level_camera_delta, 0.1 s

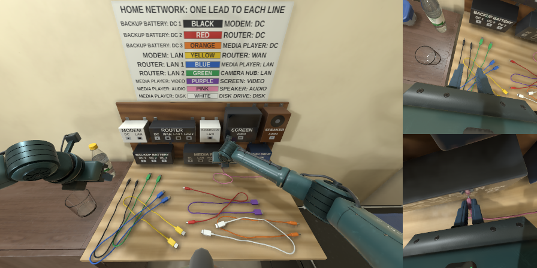R 106 532 520, 0 85 53, 100 0 0, 10. L -319 372 296, -1 87 50, 100 0 1, 30. Base. Head 0 34. Camera 589, 0 56 83, 100 0 0

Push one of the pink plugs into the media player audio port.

R500500508504500500490 L500500501500500500500
